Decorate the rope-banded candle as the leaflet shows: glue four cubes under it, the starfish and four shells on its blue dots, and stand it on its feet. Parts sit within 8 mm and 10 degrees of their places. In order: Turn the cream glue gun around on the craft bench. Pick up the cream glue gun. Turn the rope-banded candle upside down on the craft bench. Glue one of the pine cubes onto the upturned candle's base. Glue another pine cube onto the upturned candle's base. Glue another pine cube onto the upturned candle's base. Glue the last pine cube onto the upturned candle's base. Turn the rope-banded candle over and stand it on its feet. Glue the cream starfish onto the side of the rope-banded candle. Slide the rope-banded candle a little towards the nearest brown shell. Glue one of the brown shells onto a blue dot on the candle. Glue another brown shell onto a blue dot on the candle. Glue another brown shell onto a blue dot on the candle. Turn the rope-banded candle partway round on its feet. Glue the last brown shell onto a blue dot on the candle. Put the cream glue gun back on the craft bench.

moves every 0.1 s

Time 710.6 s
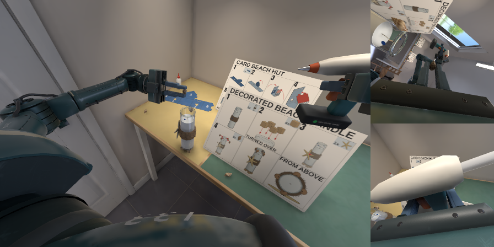C544 R590548329517544588598500481055e622566234 L501567356592499462510404528016e405563317

L532471486529502489500
L532474485528503489500e514498510
L531476485528503489500
L531477484529503489500
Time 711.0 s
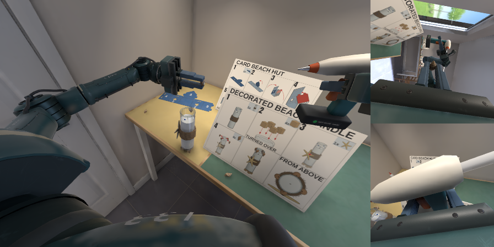C544 R590548329517544588598500481055e622566234 L515556350591501458494401486016e411563321

L531479484529502488500
L530481484528502488500
L529483484528502488500
L528485484528502488500
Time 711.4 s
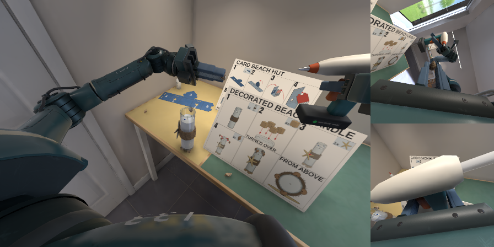C544 R590548329517544588598500481055e622566233 L528547343589503455477418447016e419564325

L528487484528502487500
L528488484528501487500
L528490484528500487500
L528492485528500487500
